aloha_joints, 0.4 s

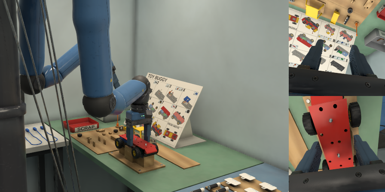R joints -33 2 94 0 -96 -56, 386 -15 85, 0 0 -100, -100 1 0, 68. L joints 12 -11 133 2 -92 0, 437 284 251, 48 7 -87, -19 98 -3, 56. Torso joints 796. Base. Camera -414 -1189 595, 56 80 -23, 82 -57 2
[0.213, -0.198, 2.319, 0.037, -1.614, 0.003, 0.59, -0.581, 0.026, 1.646, 0.001, -1.673, -0.982, 0.73, 0.796, 0.000, 0.000, 0.000]

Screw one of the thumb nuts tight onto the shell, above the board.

[0.319, -0.238, 2.213, 0.066, -1.621, 0.442, 0.42, -0.521, -0.019, 1.834, -0.026, -1.773, -0.880, 0.73, 0.796, 0.000, 0.000, 0.000]
